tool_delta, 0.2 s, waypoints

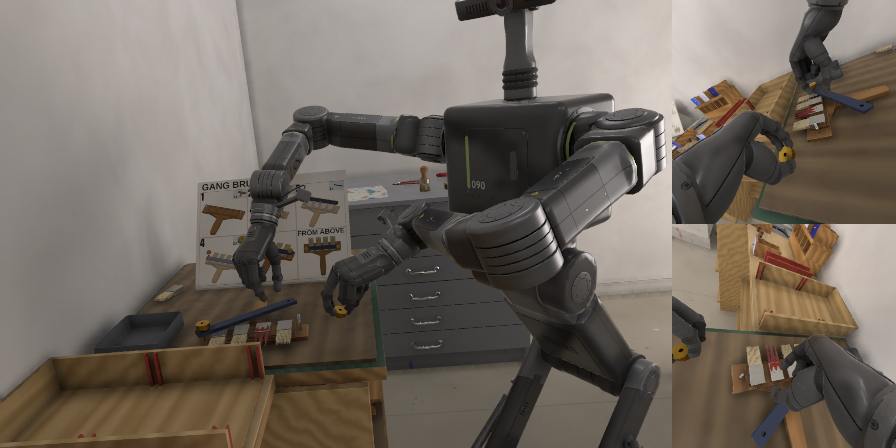R -172 371 935, 17 99 -2, -55 8 -83, 16, tips 14 25 124, 15 69 125, 7 44 74, -10 40 66, -22 39 59. L -31 395 876, -37 93 7, 87 31 39, 17, tips 15 -30 124, 24 -60 125, 6 -64 126, -10 -43 56, -22 -42 51. Base. Camera 473, -3 25 97, 100 10 0

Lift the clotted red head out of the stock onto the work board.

R504511499495500520499t500500500i500500500m500500500r500500499l500500499 L500500500500500500485t501482495i499506498m500510496r500500500l500500500
